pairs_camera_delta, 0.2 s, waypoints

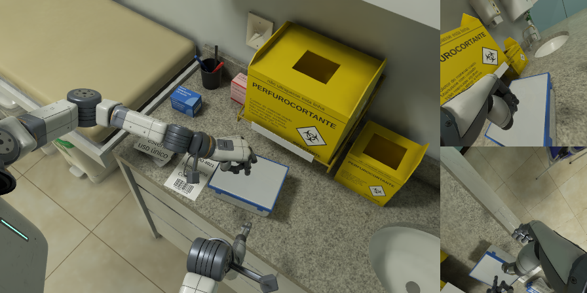R 51 208 785, 39 -36 85, -20 87 46, 62, tips 15 8 124, 21 85 125, 4 86 125, -12 87 122, -27 88 109. L 69 67 953, 36 54 76, -93 30 22, 0, tips 21 -44 80, 17 -48 125, 6 -43 74, -10 -40 66, -23 -38 60. Camera 926, 0 -55 -84

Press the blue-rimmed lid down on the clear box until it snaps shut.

R: grip=+1 thumb thumb_x=+0 thumb_y=+0 thumb_z=+0 index index_x=+0 index_y=+0 index_z=+0 middle middle_x=+0 middle_y=+0 middle_z=+0 ring ring_x=+0 ring_y=+0 ring_z=+0 little little_x=+0 little_y=+1 little_z=+0 | L: position x=+0 y=+3 z=+5 rotation rx=+0.1 ry=-0.1 rz=+0.0 thumb thumb_x=+0 thumb_y=-1 thumb_z=+1 index index_x=+0 index_y=+0 index_z=+0 middle middle_x=+0 middle_y=+0 middle_z=+0 ring ring_x=+0 ring_y=+0 ring_z=+0 little little_x=+0 little_y=+0 little_z=+0
